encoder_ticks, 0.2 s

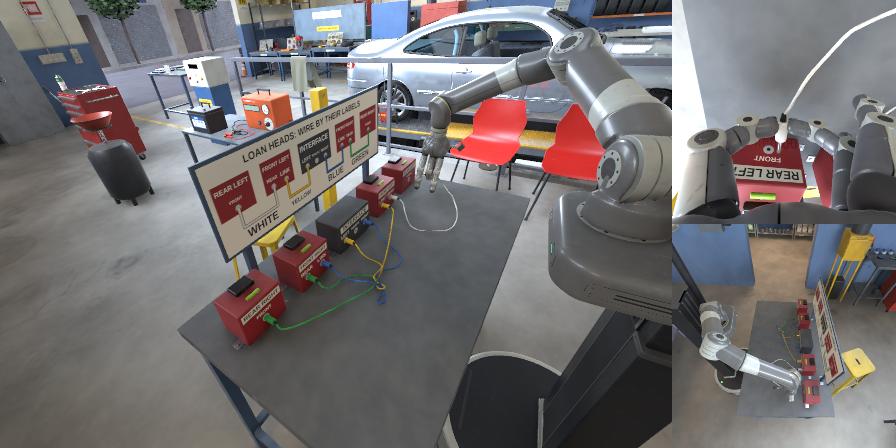R joints 74 67 50 76 -70 70 -128, 537 -464 87, 5 3 -100, -2 100 3, 8, tips 0 -18 157, 30 98 176, 0 13 160, -30 94 176. Torso joints 866. Base. Camera 286 685 679, 44 -69 -58, -87 -49 -8
2891,2808,2617,2914,1257,2841,595,8,0,-18,157,30,98,176,0,13,160,-30,94,176,866,0,0,2048

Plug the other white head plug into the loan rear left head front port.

2837,2863,2595,2809,1257,2877,578,0,0,-9,152,30,98,175,0,-3,151,-30,94,176,866,0,0,2048
